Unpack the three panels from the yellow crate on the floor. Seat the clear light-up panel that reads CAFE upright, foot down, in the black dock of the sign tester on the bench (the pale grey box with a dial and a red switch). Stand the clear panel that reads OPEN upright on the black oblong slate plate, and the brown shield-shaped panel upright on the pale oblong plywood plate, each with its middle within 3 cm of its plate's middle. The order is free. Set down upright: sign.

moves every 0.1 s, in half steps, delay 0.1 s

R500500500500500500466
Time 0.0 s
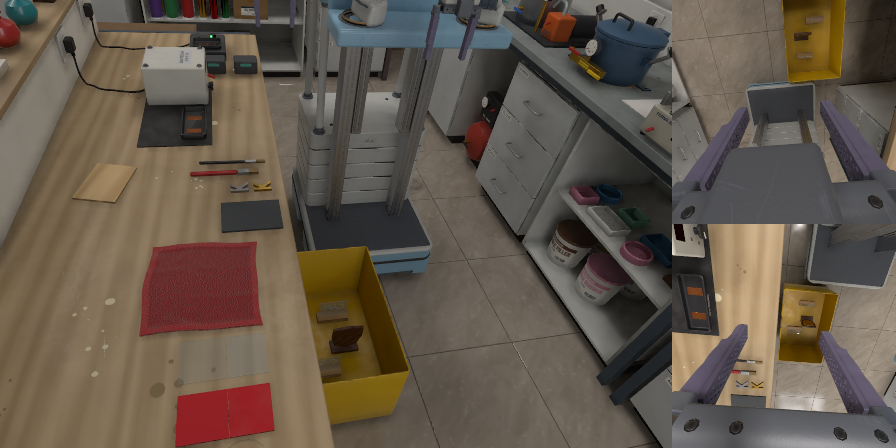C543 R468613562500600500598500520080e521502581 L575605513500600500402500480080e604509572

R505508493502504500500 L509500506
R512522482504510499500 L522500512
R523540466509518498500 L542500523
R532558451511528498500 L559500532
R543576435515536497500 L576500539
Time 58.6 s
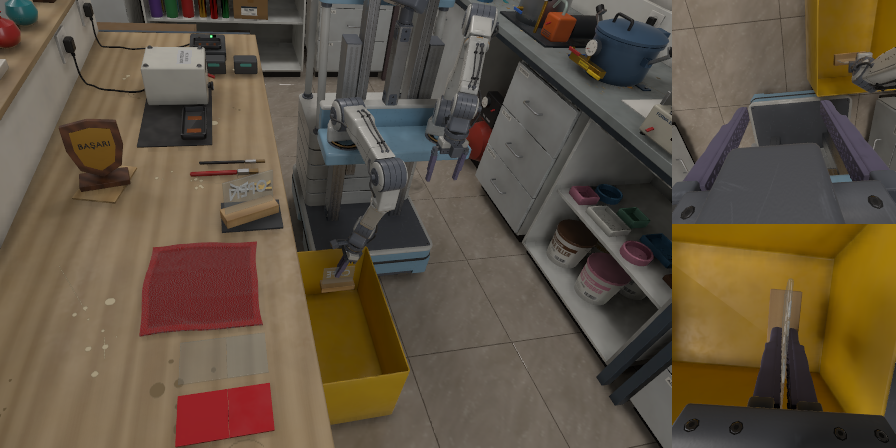C543 R530818520470595494480500598005e555685505 L602703527500600500402500480080e616602590

R500442500e502442500 L500444500e500442498
R500440500e500442500 L500442500e500442498
R500440500e500440500 L500442502e500442498
R500440500e500440500 L500442500e500442500
R500444500e500444500 L500444500e500444498
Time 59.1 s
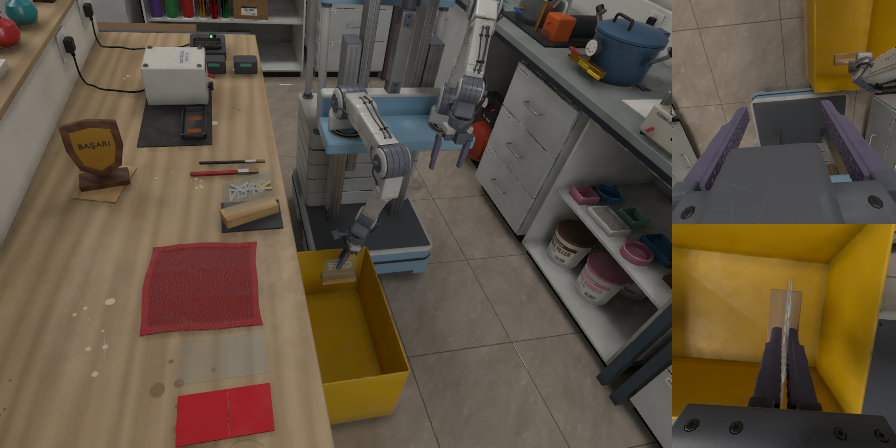C543 R530806520470595494480500598005e555674505 L602691527500600500402500480080e616590590

R500446500e502446500 L500446500e500444498
R500454500e502454500 L500454500e499444494
R500466500e502466500 L500468500e500456492
hold
hold
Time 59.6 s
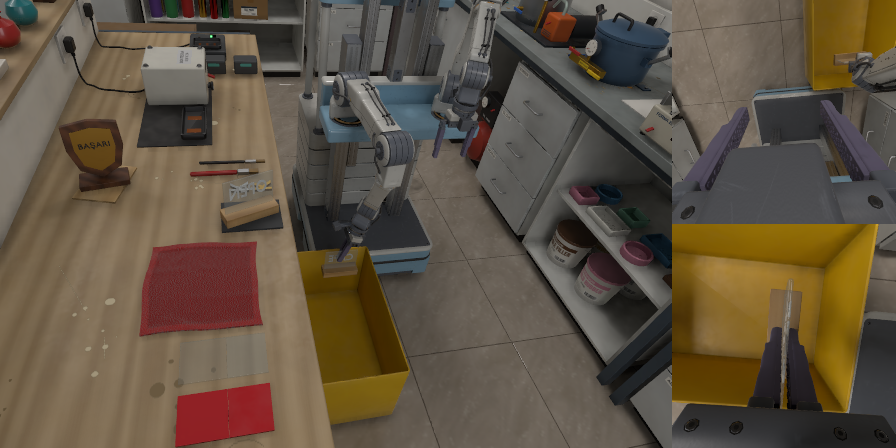C543 R530798520470595494480500598005e555666506 L602683527500600500402500480080e616582589

hold
hold
R499478496500506500500
R496458489500514500500
R493430482500522500500
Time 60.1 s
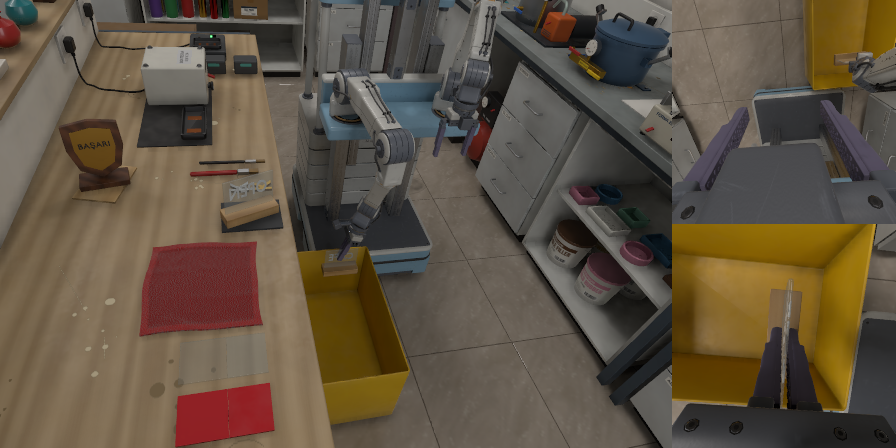C543 R530795519470595494482500598005e555663505 L602682527500600500402500480080e615580588

R490410478500530500500
R486384477500536500500
R481362480500542500500
R478344488500544500500
R474336499500544500500
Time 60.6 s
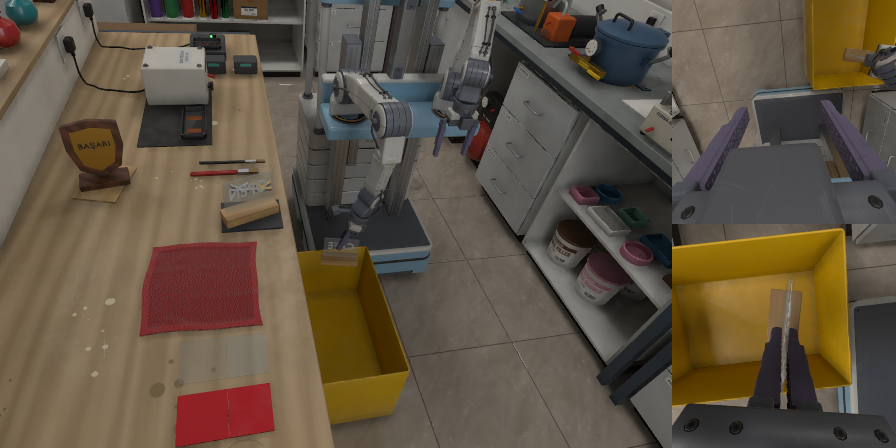C543 R527772515469595502506500600005e548638507 L602682527500600500402500480080e615580589

R471334511500542500500
R470334521502540500500
R470334529502538500500
R469334533502536500500
R471334535500536500500
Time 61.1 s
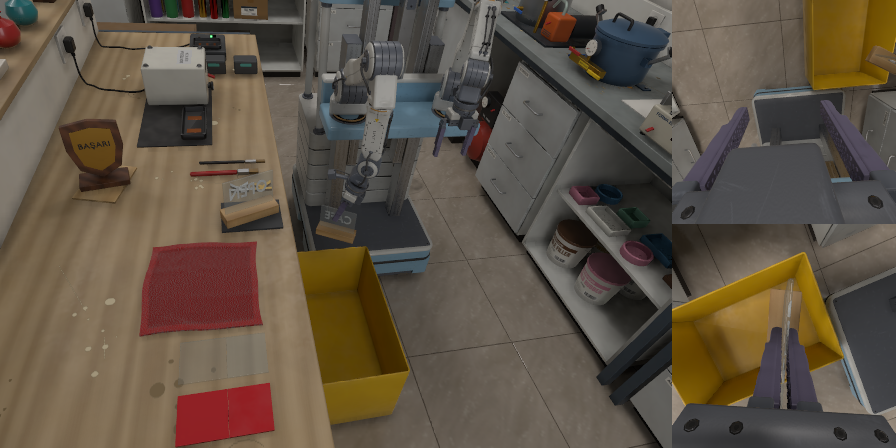C543 R521739518471595510533500594005e537606523 L602682527500600500402500480080e615580588

R473334535500534500500
R475332536502534500500
R475332534502534500500
R473332532502534498500
R470334529500534498500
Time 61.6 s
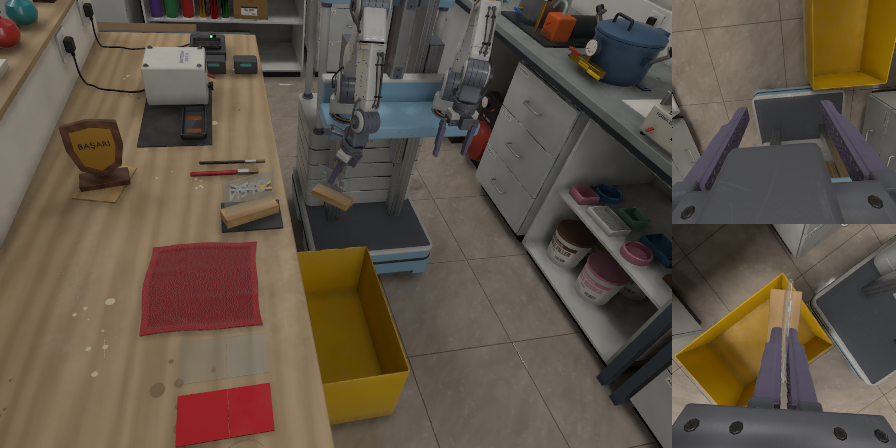C543 R515706524473595516554501584005e529584555 L602682527500600500402500480080e615580588

R464334530500536500500
R458336528500536500500
R450338529502536500500
R440342527502536500500
R426348526502536502500
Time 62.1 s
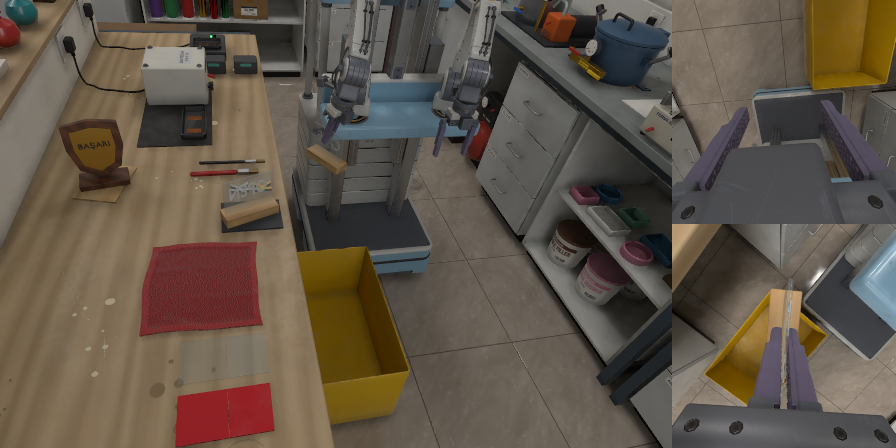C543 R506674530479595522573500569005e527579580 L602682527500600500402500480080e615580589

R413354526500536502500
R395368524500534502500
R381384524500534502500
R364404520502532502500
R352424518502530502500
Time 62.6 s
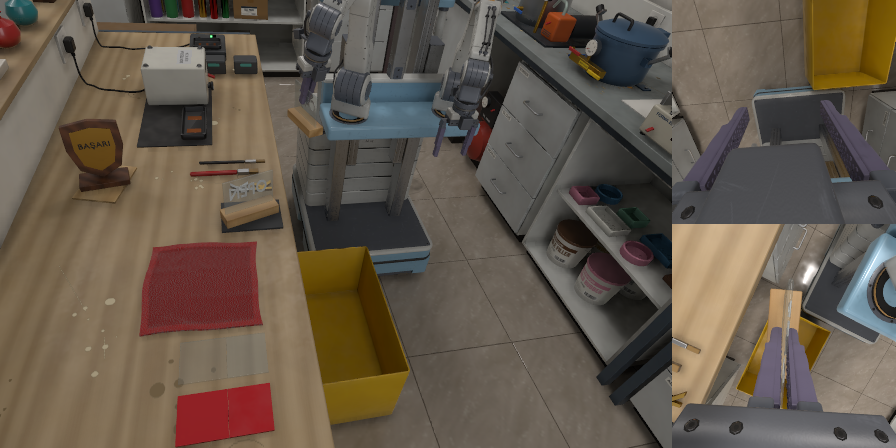C543 R486648534485595526587500550005e528579583 L602682527500600500402500480080e616580589

R340444514502528500500
R335460513502526500500
R329476511502522502500
R327490509502520502500
R327502509502520502500
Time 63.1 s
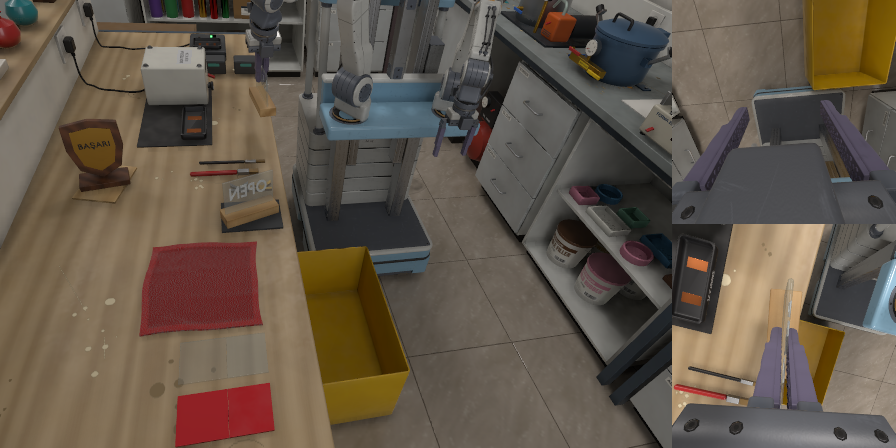C543 R454640537490595529594499534005e513582569 L602682527500600500402500480080e616580589

R327512507500518502500
R331522508500518502500
R340532507500516502500
R360542505502512502500
R385550504502510502500
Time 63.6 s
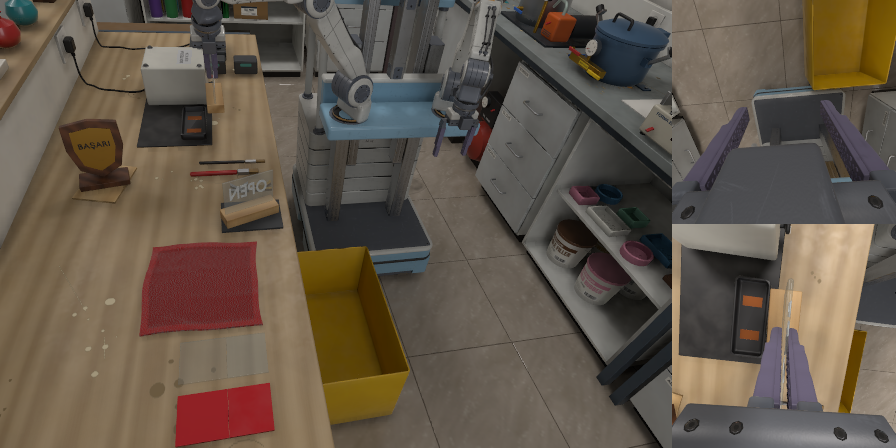C543 R422643539494595530598499522005e488594558 L602682527500600500402500480080e616580589

R420552503
R451548501
R476534499
hold
hold
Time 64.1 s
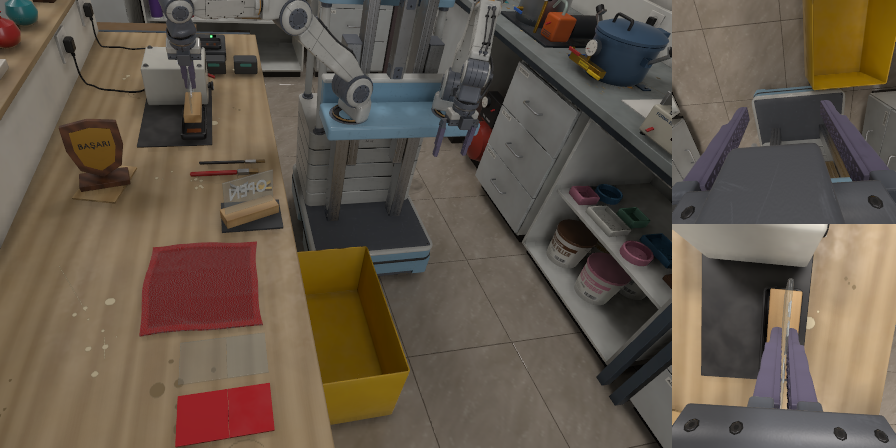C543 R412652539494595531598500519005e479601556 L602682527500600500402500480080e616580589

hold
R500500500
hold
R500500500
R498510500
R498522500
R498534500498500500500
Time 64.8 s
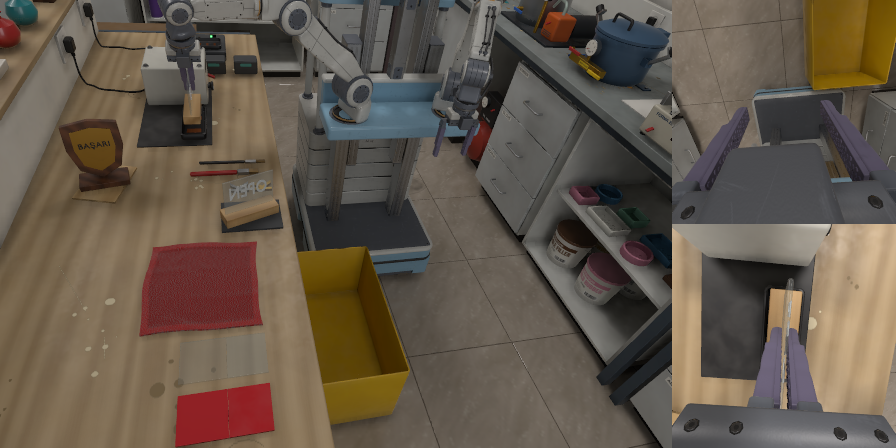C543 R411653539494595531598500519005e479601556 L602682527500600500402500480080e615580589

R498540500
R500538500
R500536500
R500528500
R500522498
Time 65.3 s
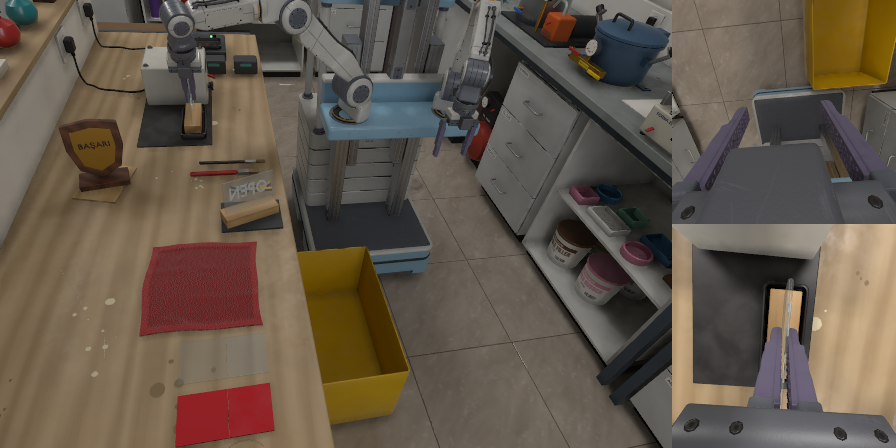C543 R411661539494595530598500519005e479601556 L602682527500600500402500480080e616580589

hold
hold
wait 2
R500508500500500498540
R500508500500500500540
R500506500500500500529
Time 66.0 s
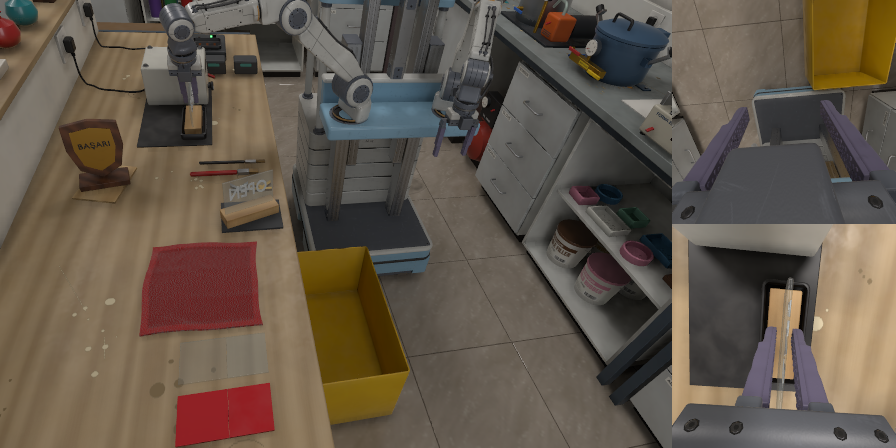C543 R411663539495595530598500519044e479601556 L602682527500600500402500480080e615580589

hold
R500488498
R501468496
R499444494
R500424490
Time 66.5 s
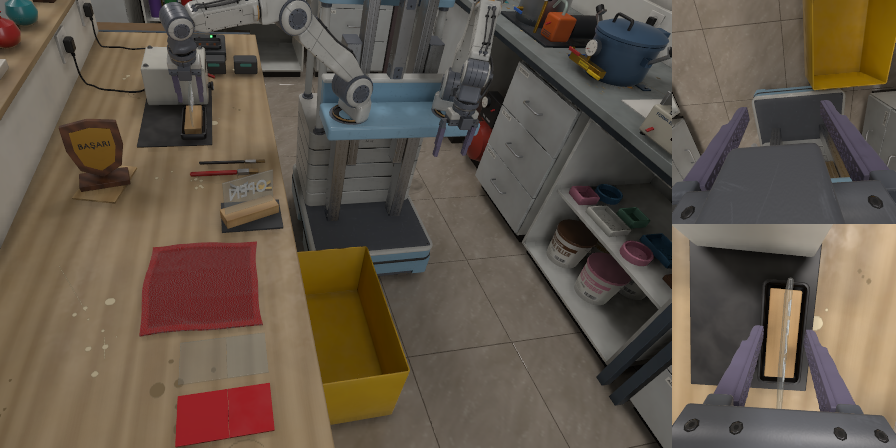C543 R411659539494595530598500519045e479601556 L602682527500600500402500480080e616580589

R506408489
R514392489
R535390499
R561402512
R583422524
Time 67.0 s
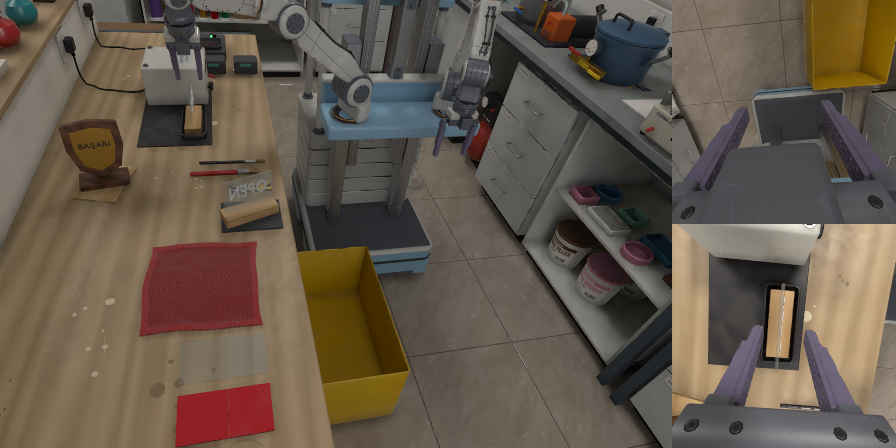C543 R415640537494595530598500520045e479602554 L602682527500600500402500480080e616580589

R592442532
R585462533
R572474530
R551484522
R530492512
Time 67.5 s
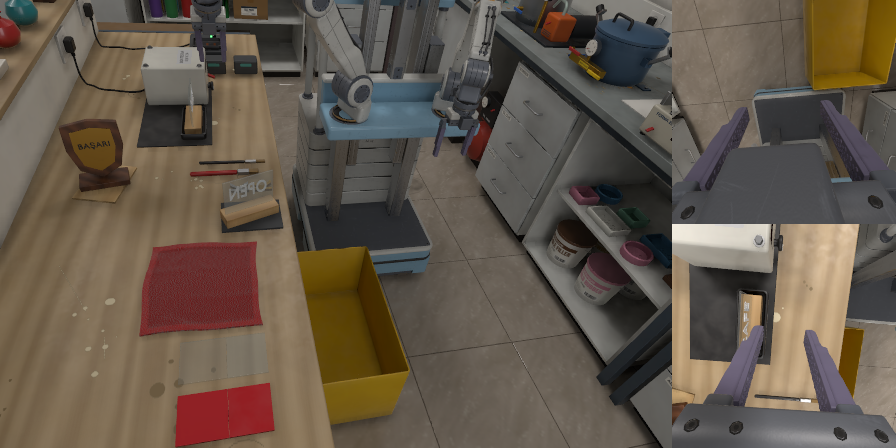C543 R431631543494595530598500520045e494589562 L602682527500600500402500480080e615580589

hold
hold
hold
hold
hold
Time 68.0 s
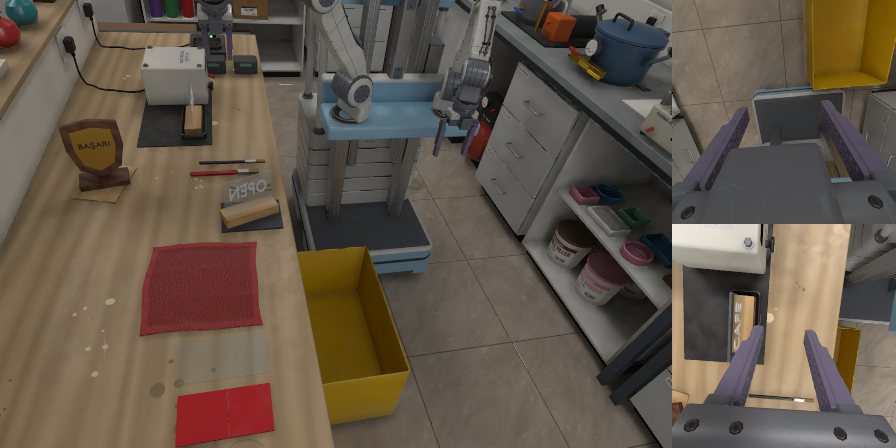C543 R433631544494595530598500519045e496588563 L602682527500600500402500480080e616580589

hold
hold
hold
hold
hold
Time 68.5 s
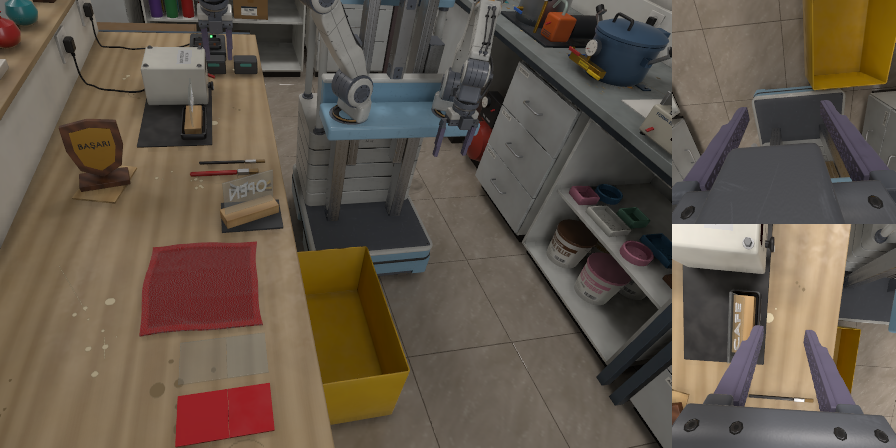C543 R433631544494595530598500519045e496588563 L602682527500600500402500480080e616580589

done
